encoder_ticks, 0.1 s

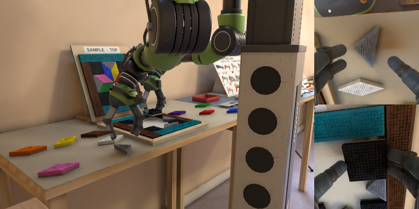R joints 16 -8 94 40 -89 85, 407 -242 47, 0 0 -100, -23 -97 0, 54, tips 0 -36 145, 12 35 147, -12 35 147. L joints -44 -20 105 -37 -100 -69, 281 118 54, 0 0 -100, 37 93 0, 57, tips 0 38 145, 12 -35 147, -12 -36 147. Torso joints 816. Base. Camera -226 751 303, 51 -84 -20, -85 -52 0
2232,1956,3115,2503,1038,3017,54,0,-36,145,12,35,147,-12,35,147,1547,1815,3247,1625,909,1258,57,0,38,145,12,-35,147,-12,-36,147,816,0,0,2048

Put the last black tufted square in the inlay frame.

2236,1960,3103,2503,1039,3005,40,0,-26,143,12,27,146,-12,27,146,1549,1824,3207,1626,938,1271,50,0,33,145,12,-30,147,-12,-31,147,816,0,0,2048
